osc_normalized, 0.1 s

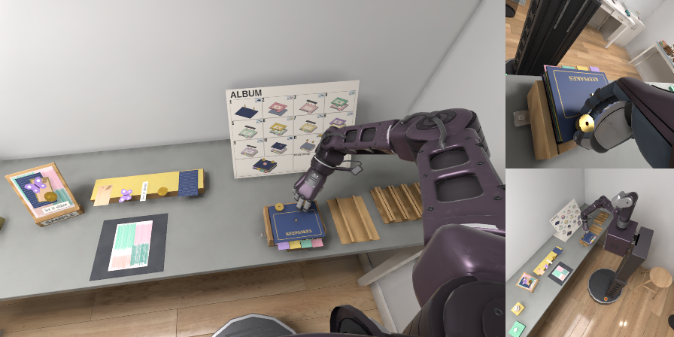R 416 -257 932, 1 0 -100, -57 82 -1, 22, tips 12 21 104, 20 56 105, 5 57 105, -8 34 56, -18 33 50. Base. Camera 123 -21 1575, 57 -14 -81, -24 -97 0

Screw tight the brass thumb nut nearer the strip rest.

[0.005, -0.002, 0.003, -0.004, 0.000, 0.027, 0.56, 0.001, 0.015, 0.000, 0.000, -0.008, 0.001, 0.000, 0.017, 0.001, 0.000, 0.000, 0.000, 0.000, 0.000, 0.000, 0.000, 0.000, 0.000]
